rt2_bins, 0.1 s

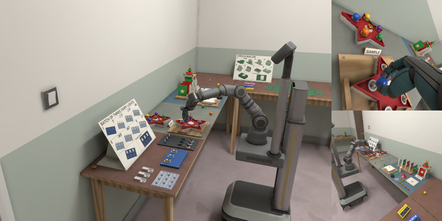R 537 164 873, 0 0 -100, 59 -80 0, 17, tips 12 23 104, 20 53 105, 5 54 105. Base. Camera 26 1868 1640, 34 -87 -37, -93 -36 -1

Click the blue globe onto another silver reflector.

0 128 128 126 128 130 128 247 128 128 128 128 128 128 128 128 128 128 128 128
